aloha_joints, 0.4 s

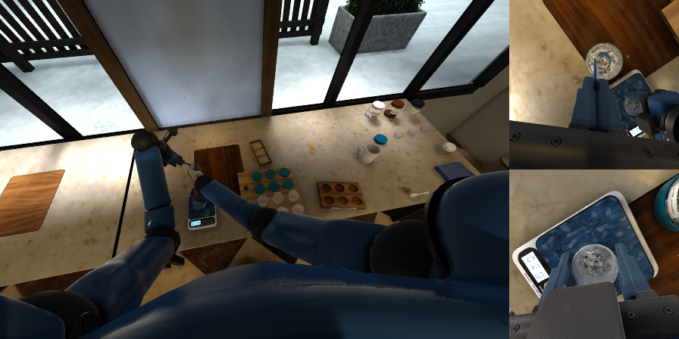R joints -40 31 46 11 -60 -33, 501 192 64, 12 32 -94, 94 -34 0, 51. L joints 6 23 94 12 -100 132, 619 227 257, 30 -17 -94, -71 -70 -10, 6. Torso joints 770. Base. Head -10 57. Camera 99 -12 922, 53 -10 -84, -18 -98 0
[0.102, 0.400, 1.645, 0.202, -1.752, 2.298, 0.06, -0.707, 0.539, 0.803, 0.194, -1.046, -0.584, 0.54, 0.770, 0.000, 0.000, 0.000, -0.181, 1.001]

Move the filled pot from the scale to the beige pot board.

[0.100, 0.399, 1.647, 0.201, -1.753, 2.299, 0.00, -0.669, 0.346, 1.223, 0.169, -1.263, -0.520, 0.51, 0.770, 0.000, 0.000, 0.000, -0.181, 1.000]
